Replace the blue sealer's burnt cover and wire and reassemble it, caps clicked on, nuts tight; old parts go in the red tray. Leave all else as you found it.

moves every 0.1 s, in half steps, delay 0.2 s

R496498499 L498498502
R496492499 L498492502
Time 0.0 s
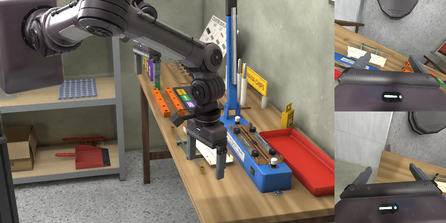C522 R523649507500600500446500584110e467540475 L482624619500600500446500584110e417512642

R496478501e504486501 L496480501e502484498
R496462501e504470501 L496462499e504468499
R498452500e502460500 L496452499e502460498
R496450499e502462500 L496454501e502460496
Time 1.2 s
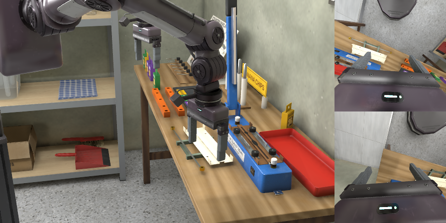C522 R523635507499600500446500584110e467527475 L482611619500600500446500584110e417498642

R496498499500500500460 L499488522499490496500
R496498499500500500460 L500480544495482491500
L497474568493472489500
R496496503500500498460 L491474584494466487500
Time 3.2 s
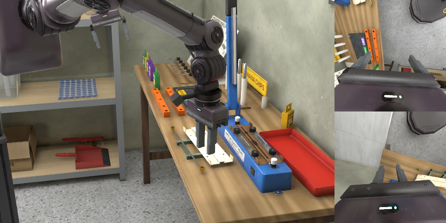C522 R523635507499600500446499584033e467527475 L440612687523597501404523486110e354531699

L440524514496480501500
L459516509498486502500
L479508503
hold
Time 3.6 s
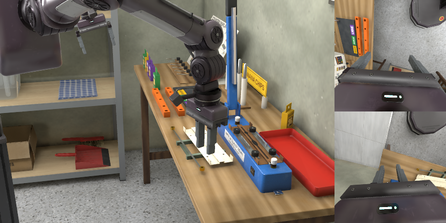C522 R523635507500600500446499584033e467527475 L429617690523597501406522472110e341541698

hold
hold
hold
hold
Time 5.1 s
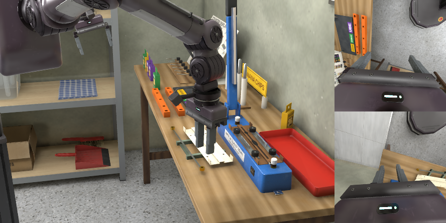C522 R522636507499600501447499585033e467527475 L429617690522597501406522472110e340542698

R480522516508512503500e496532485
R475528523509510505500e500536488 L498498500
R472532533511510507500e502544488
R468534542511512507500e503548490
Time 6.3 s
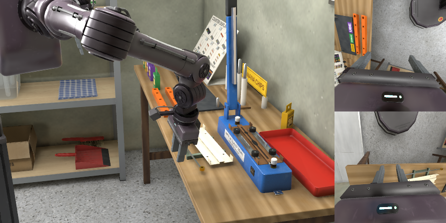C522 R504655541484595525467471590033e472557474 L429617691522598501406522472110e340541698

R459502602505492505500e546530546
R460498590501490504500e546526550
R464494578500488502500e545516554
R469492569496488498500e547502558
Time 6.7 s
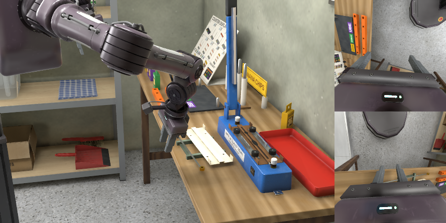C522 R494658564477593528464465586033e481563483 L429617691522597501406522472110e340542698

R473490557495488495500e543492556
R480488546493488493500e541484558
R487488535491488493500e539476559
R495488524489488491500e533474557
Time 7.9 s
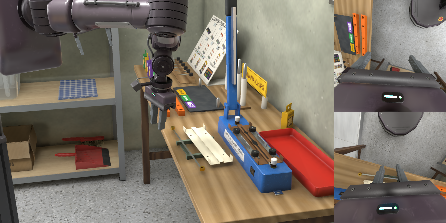C522 R492651581495600504441494581033e499547513 L429617691522597501406522472110e340541698

R511492495497498494500e502486516 L498496498500500500500
R505496495499500496500 L498498498
hold
R498500498
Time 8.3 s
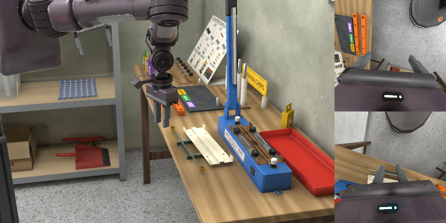C522 R495650580499600500441499580033e499543516 L428617691522598501406522472110e340542698

hold
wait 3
R500500498
R501500496
R501500496
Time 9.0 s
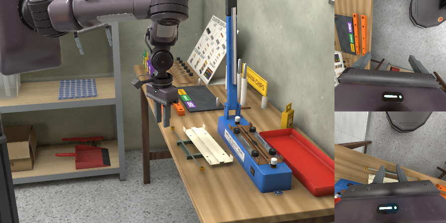C522 R495650580500600500441500581033e499543516 L428617691522598501406522472110e340542698

hold
hold
hold
B503500498
B509499494
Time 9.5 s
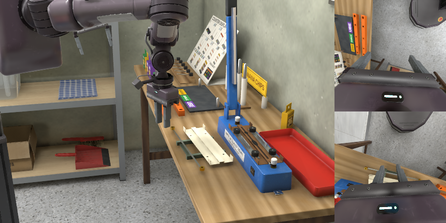C522 R495650580500600500441500581033e499543516 L429617691522598501406522472110e340542698

B517498489
B524497484
B530497480
B536496476
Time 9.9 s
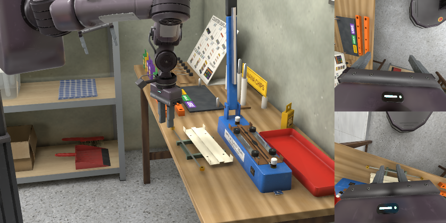C522 R501650579500600500443500582033e504543515 L438617692522597501406522475110e351541702

B540495474
B543495471
B547495469
B549494467
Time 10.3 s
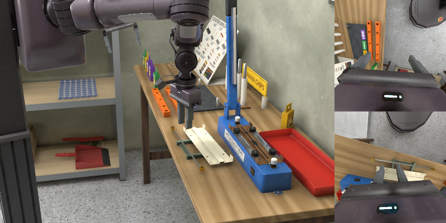C522 R517650577500600500450500587033e515543513 L464617695522598499404522483110e377542712

B550494466
B550494466
B550494467
B548494469
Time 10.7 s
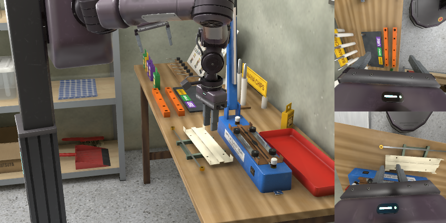C522 R538650572500600500459500591033e528543509 L497617695522598496403521493110e412542721

B544494471
B540495473
R496498498500500500500 B536496476
B531497479
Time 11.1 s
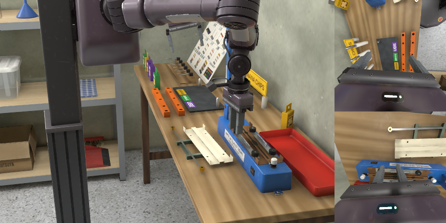C522 R558650565500600500469500595033e540543503 L529617691521598494402521503110e444542726

B524497483
B518498488
B511499493
B504500497
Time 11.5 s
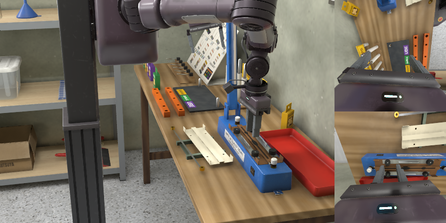C522 R566650562500600500473500596033e546543500 L543617689521598493403521507110e462542727

hold
hold
hold
hold
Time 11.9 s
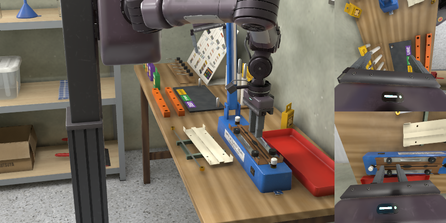C522 R566650561500600500474500596033e547543500 L543617689521597493403522508110e464542727

hold
hold
hold
hold
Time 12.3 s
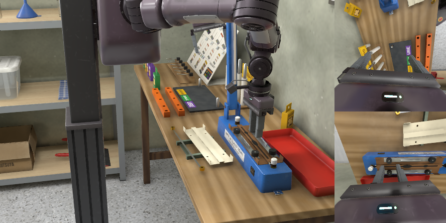C522 R566650561500600500474500596033e547543500 L544617689521598493403521508110e465542727

R501516494500512500500e501520496
R503534492500524500500e502540498
R501540492500522500500e501544496
R501534494500516498500e501538496
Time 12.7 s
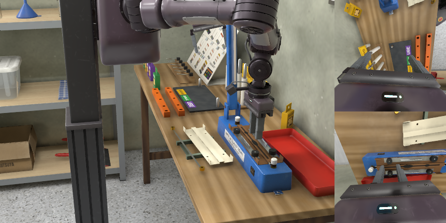C522 R567654561500600500482500598033e547548499 L544617689521598493403522508110e464542727

R499520496e498522498
hold
hold
hold
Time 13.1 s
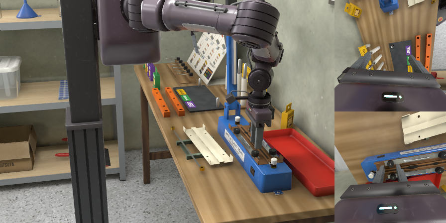C522 R567659560500600500489500599033e547553498 L544617689521598493403522508110e464541727

R500510500
R500520500
R500524500
R498524500
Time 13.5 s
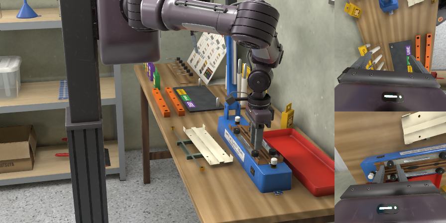C522 R567661560500600500489500599033e547554499 L544617689521598493403522508110e464541727

R498522498
R498518498
R498510500
hold
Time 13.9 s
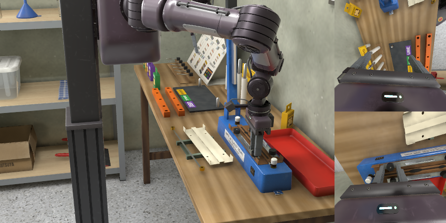C522 R567666560500600500489500599033e548557500 L544617689521598493403522508110e464541727

hold
R498498498500502500467
hold
hold
hold
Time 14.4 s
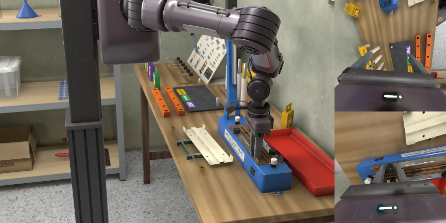C522 R567666560500600500490500600033e548557501 L544617689521598493403522508110e464541727

hold
hold
hold
hold
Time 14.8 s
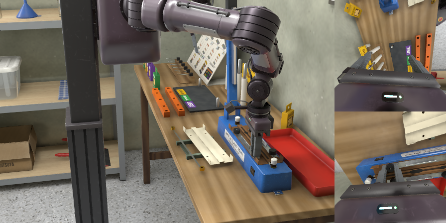C522 R567666560500600500490500600022e548557501 L544617689521598493403522508110e464541727

R498500500500450500500
R498500500500400500500e510482513
R498500498500382500500e507486509
R498500498500382500500
R498500498500382500500e503500504 Le506496499
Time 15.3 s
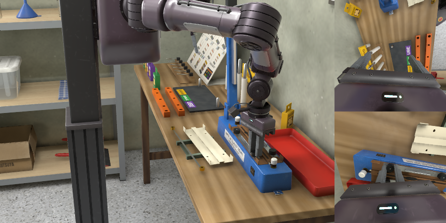C522 R567666560500600500436500576022e549554502 L544617689521598493403522508110e464541727

R498500498500382500500e502504502 Le506498499
R498500498500384500500e501504504
R498500498500384500500e502504502 Le504504501
R500500498500382500500
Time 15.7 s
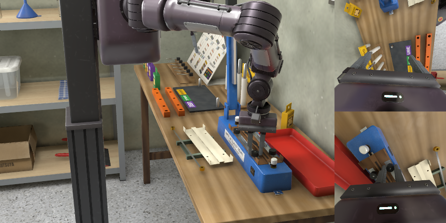C522 R567666560500600500400500497022e549554502 L544617689521598493403521508110e464542727

R500500498500382500500e502500502
R500500498500384500500
R500500498500382500500e500504500
R500500498500382500500
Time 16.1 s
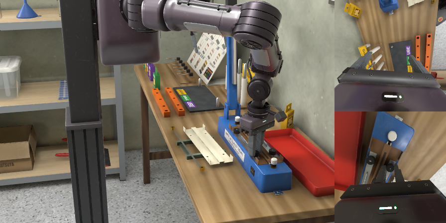C522 R567666560500600500440500420022e549554502 L544617689521598493403522508110e464542727

R500500498500384500500e502500502
R500500498500384498500
R500500498500382498500e500506500 Le504500501
R500500498500382500500
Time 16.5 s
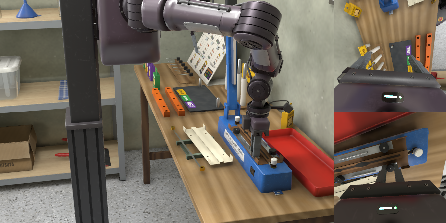C522 R567666560500600500525500403022e549554502 L544617689521598493403522508110e465542727

R500500500500384500500e502502502
R500500500500382500500
R500500500500382500500e503498504
R500500500500382500500e500504500 Le504492499
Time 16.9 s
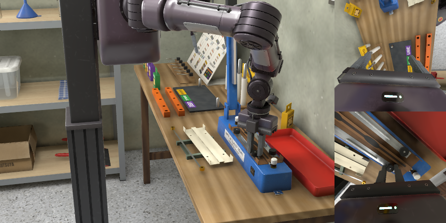C522 R567666560500600500591500460022e549554502 L544617689521598493403522508110e465542727

R500500500502382500500
R500500500502384500500e500500502
R500500500500392500510
R500500500500432500505
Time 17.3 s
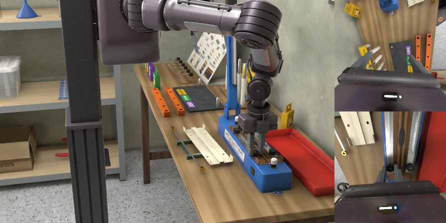C522 R567666560500600500589500546022e549554502 L544617689521598493403522508110e465541727

hold
hold
R496500498500500500500
hold
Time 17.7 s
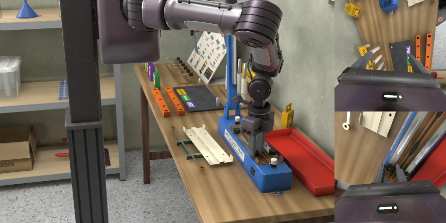C522 R567667560500600500571500571027e549553503 L544617689521598493403521507110e465541727

R496498498500508500500
R498498500500550500500
R498500500500594500500
R498500498500614500500
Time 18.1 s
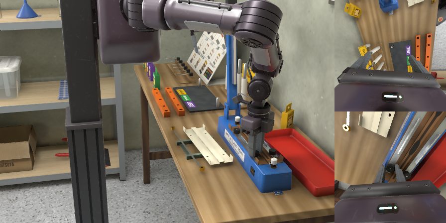C522 R567666560500600500581500558027e549554502 L544617689521598493403522508110e464541727

R500498498500618498500
R500498500500616498500
R498500498500616500500
R498500498500618500500e498514500
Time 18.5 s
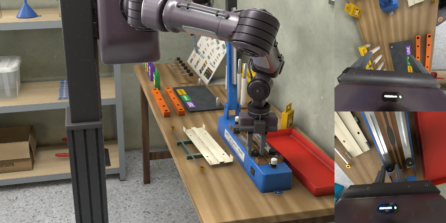C522 R567666560500600500597500474027e547559500 L544617689521598493403522508110e464541727

R498500500500616500500
R498498500500616500500
R498498498500618500500
R498498498500618500500
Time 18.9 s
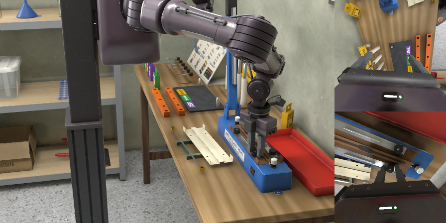C522 R567666560500600500540500408027e545563498 L544617689521598493403522508110e464542727

R498500498500618500500e498510500
R498500500500616500500
R498498500500616500500
R498500498500618500500
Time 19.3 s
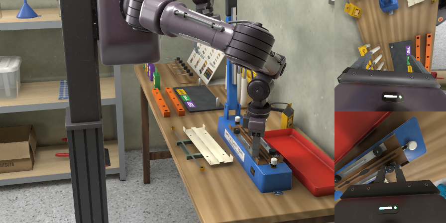C522 R567666560500600500453500412027e544566497 L544617689521598493403522508110e464542727

R498500500500618500500
R498500500500616500500e498512502
R498498498500616500500
R498498498500616500500
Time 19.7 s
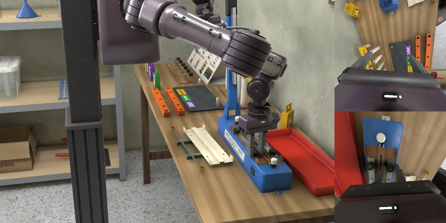C522 R567667560500600500402500482027e542569496 L544617689521598493403522508110e464542727

R498500500500618500500
R498500500500618500500e499510504
R498498500500616500500
R498498498500616500500
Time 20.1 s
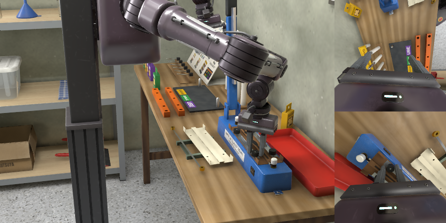C522 R567666560500600500432500574027e541572496 L544617689521598493403522508110e464542727

R498500498500610500473
R498500500500568500500
R498500500500524500500
hold
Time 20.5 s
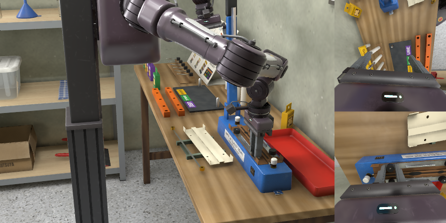C522 R567667560500600500488500599024e540575496 L544617689521598493403522508110e464542727

R500498498500490500500
R500498498500448500500
R500498498500406500500e508486503
R500498498500386500500
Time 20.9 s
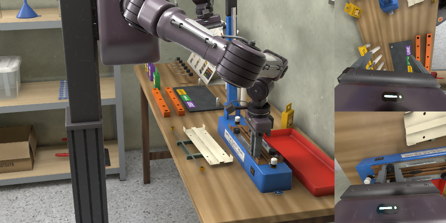C522 R567667560500600500473500596022e540574496 L544617689521598493403522508110e464542727

R500498498500382500500
R500498498500382500500e510484503
R500498498500382500500
R500498498500382500500
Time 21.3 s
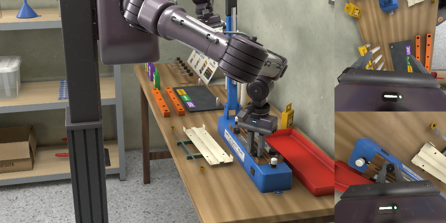C522 R567667560500600500409500541022e542571496 L544617689521598493403522508110e465542727

R500498498500382500500
R500498498500382500500e509484505
R500498498500382500500
R500498498500382500500
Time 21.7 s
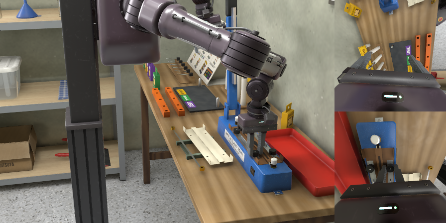C522 R567666560500600500417500445022e543568497 L544617689521598493403522508110e464542727

R500498498500382500500
R500498498500382500500e511482509
R500498498500380500500
R500500498500380500500
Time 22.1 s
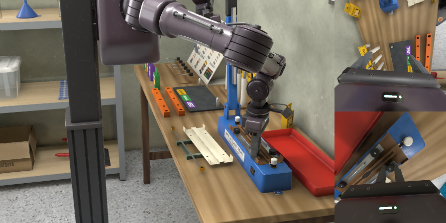C522 R567666560500600500480500402022e544565497 L544617689521598493403522508110e465542727

R500500498500382500500
R500500498500382498500e511480511
R500500498500382498500
R500500498500382500500
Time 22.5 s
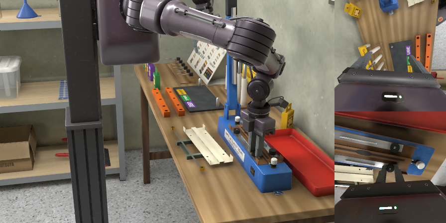C522 R567666560500600500565500424022e546561499 L544617689521598493403522508110e465542727

R500500500500382500500
R500500500500382498500
R500500500500382498500e511476511
R500500500500382500500
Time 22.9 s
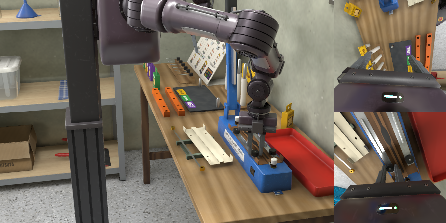C522 R567666560500600500600500503022e547558500 L544617689521598493403522508110e465542727

R500500500500392498510
R500500500500434498505
R500500498500476500500
hold
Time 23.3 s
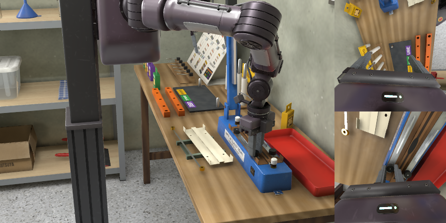C522 R567666560500600500572500569022e549554502 L544617689521598493403522508110e465542727

hold
R496500499
hold
hold
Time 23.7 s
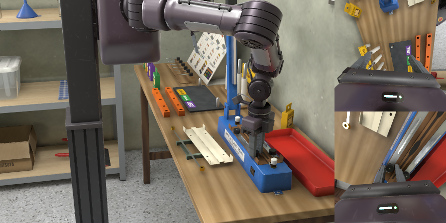C522 R567667560500600500570500571027e549554502 L544617689521598493403521508110e464542727

hold
hold
R498498498500550500500
R498498498500600500500
R498500498500618500500
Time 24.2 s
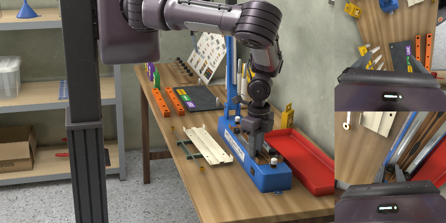C522 R567666560500600500574500567027e549555502 L544617689521598493403522508110e464542727

R498500500500618500500e495518493
R498498500500616498500
R500498500500616498500
R498500498500618500500
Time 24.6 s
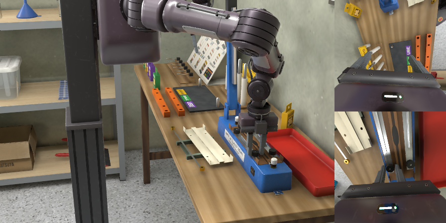C522 R567666560500600500599500485027e547559500 L544617689521598493403522508110e464542727

R498500498500618500500e496514498
R498498498500618500500
R500498500500616500500
R498500500500616500500
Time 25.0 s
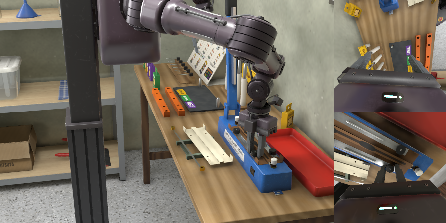C522 R567666560500600500550500413027e545563498 L544617689521598493403522508110e464542727

R498500500500618500500e498512500
R498498498500618500500
R498498498500616500500
R498500500500616500500
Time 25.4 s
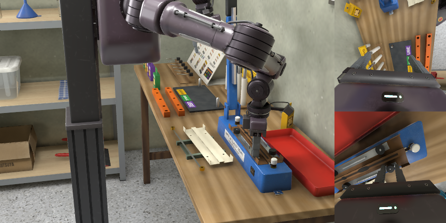C522 R567667560500600500463500407027e544566497 L544617689521598493403522508110e464542727

R498500500500618500500
R498498498500618500500e498510502
R498498500500618500500
R498500500500618500500
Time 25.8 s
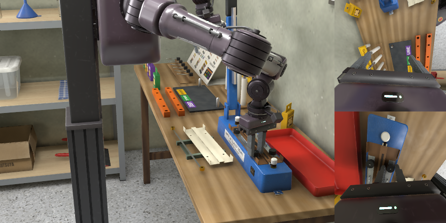C522 R567666560500600500404500471027e542569496 L544617689521598493403522508110e464542727

R498500498500616500500
R498500498500616500500e498510502
R498498498500618500500
R498498500500618500500
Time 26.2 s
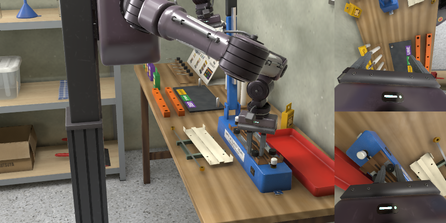C522 R567666560500600500418500557027e541572496 L544617689521598493403522508110e464542727

R498500500500608500473
R498500500500566500500
R498498498500522500500
hold
